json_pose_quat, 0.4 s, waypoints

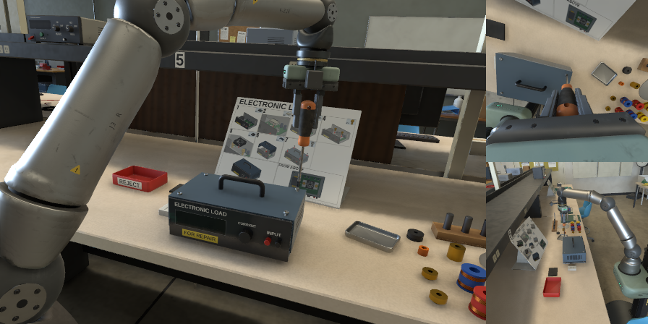R 528 -285 264, 0 0 -100, 32 -95 0, 31. Base. Camera -194 -362 388, 91 28 -30, 31 -95 6
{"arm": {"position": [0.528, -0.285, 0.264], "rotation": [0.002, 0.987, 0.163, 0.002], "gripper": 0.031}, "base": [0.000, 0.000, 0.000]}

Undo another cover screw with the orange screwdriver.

{"arm": {"position": [0.525, -0.287, 0.265], "rotation": [-0.002, 0.951, -0.309, 0.002], "gripper": 0.022}}
